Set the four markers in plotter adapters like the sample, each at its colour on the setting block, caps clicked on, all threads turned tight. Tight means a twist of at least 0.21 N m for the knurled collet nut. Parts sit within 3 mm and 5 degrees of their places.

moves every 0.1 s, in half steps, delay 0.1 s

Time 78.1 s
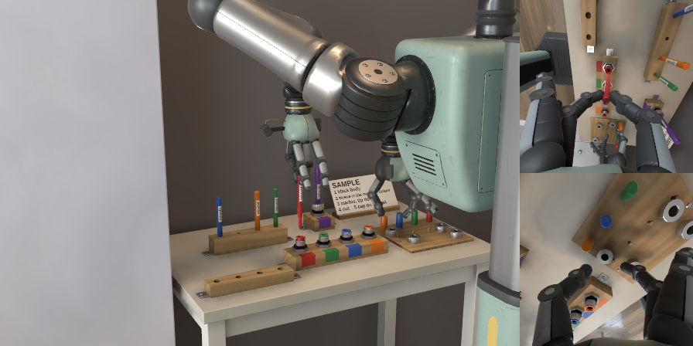C516 R580644673503600499594497466042t500469645i523599632m500529646r477602629e640530666 L520610634502600496459505591005t500513644i523416643m500490646r477422645e480513580

R499498496 L499498498
hold
L501498497
hold
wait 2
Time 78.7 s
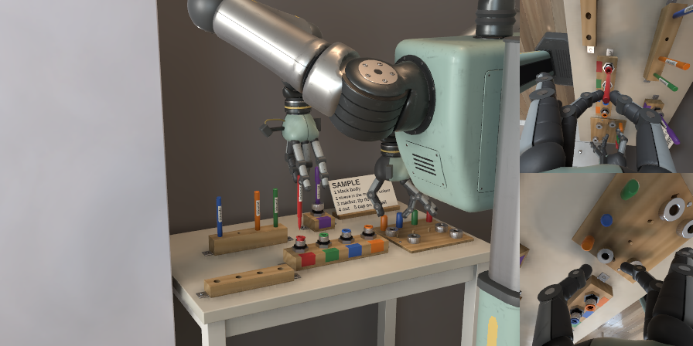C516 R580644672503600499594497466042t500469645i523599632m500529646r477602629e640530666 L520610634502600496459505591005t500513644i523416643m500490646r477422645e480512579

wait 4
R502512499 L503514497499500503500
R502528499e486516501 L503532497
R502540499 L504536499
R503542501e491540505 L501532497
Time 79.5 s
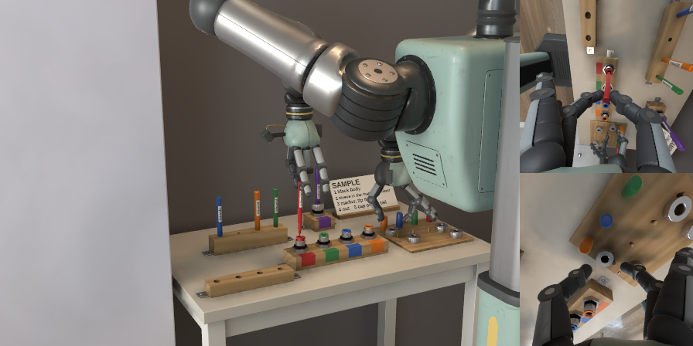C516 R580648673503600499594497466042t500469645i523599632m500529646r477602629e639532666 L520614634501600495459505591005t500513644i523416643m500490646r477422645e480514581

R502534499e500540506 L501530497
R501522497e504530505 L501530497
R501510497 L501534497
L501538497
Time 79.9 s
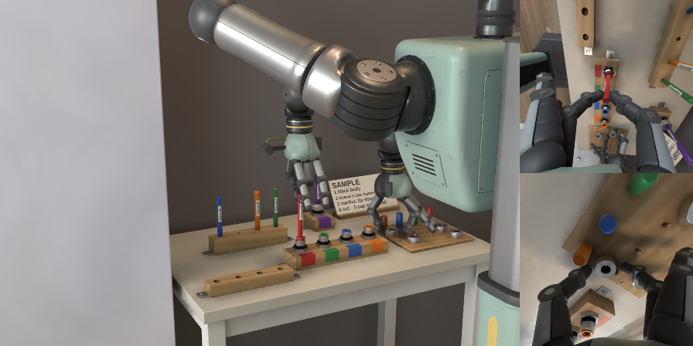C516 R580655673503600499594497466042t500469645i523599632m500529646r477602629e638539667 L520622634501600495459505591005t500513644i523416643m500490646r477422645e480518583

L501532497
L501522497
L501510497
L502502499
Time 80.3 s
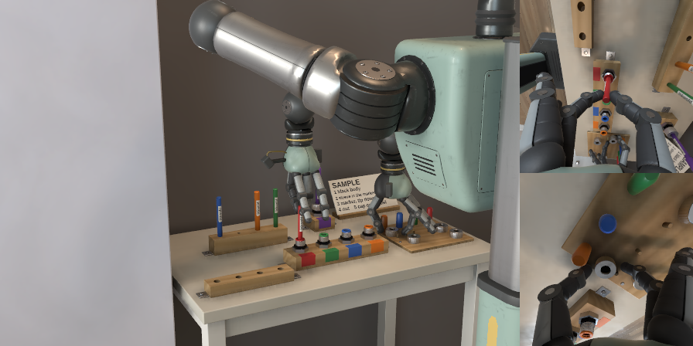C516 R580655673503600499594497466042t500469645i523599632m500529646r477602629e639539667 L520628634501600495459505591005t500513644i523416643m500490646r477422645e479522585

hold
R502498499
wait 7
Rt500501500m500499500 Lt500492497m500513495
Rt500504500m500496500 L501498497500502500500t500497499i500498499m500505498
R501498497500502500500m500495500 Lt500501500i500499500m500500499
